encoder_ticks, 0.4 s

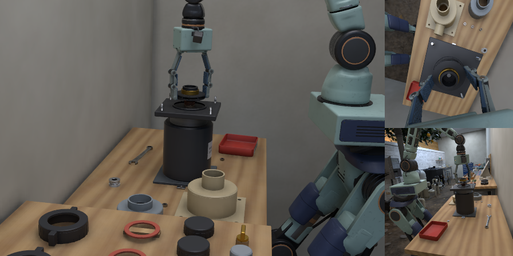R joints 7 18 0 112 0 49 -121, 459 -57 257, 0 0 -100, 92 40 0, 87. Torso joints 354. Camera 507 1360 571, -4 -96 -28, -100 3 4
2131,2256,2044,3327,2051,2610,670,87,354

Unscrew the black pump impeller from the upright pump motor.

2160,2254,2079,3332,2034,2603,501,97,353
